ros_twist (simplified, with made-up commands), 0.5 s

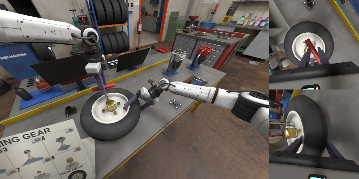R 497 18 877, -9 70 -71, 9 -71 -70, 94. L 524 170 1029, 0 0 -100, 100 2 0, 33. Base. Head 0 43. Camera 153 0 1366, 73 0 -68, 0 -100 0

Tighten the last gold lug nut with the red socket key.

right_twist: {linear: {x: 0.000, y: 0.000, z: 0.000}, angular: {x: 0.00, y: 0.00, z: 0.00}}
right_gripper: {position: 0.084}
left_twist: {linear: {x: 0.000, y: 0.000, z: 0.006}, angular: {x: 0.04, y: 0.00, z: -2.03}}
left_gripper: {position: 0.000}
cmd_vel: {linear: {x: 0.000, y: 0.000}, angular: {z: 0.000}}
head: {pan: 0.00, tilt: 0.00}
